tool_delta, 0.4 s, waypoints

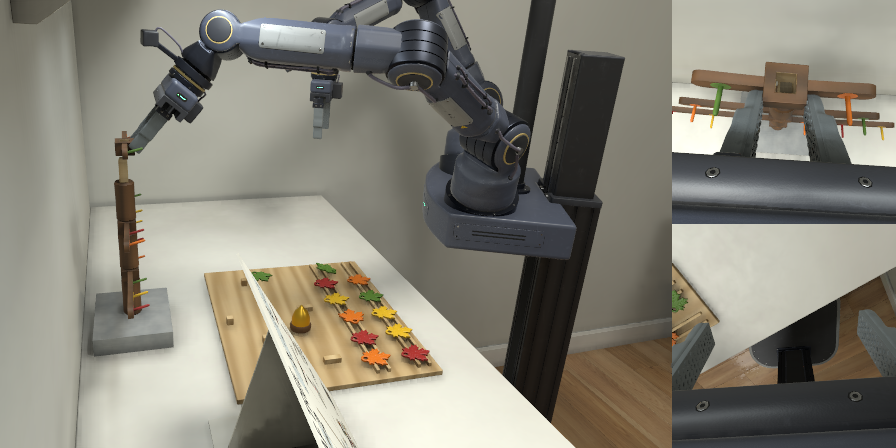R -17 305 1449, 0 100 0, 12 0 99, 110. L -311 244 966, -60 77 -20, -32 0 95, 31. Base. Camera 591, 2 36 93, 100 -6 0

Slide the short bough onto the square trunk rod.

R499500500500500500500 L493501516499501501491 B500500500
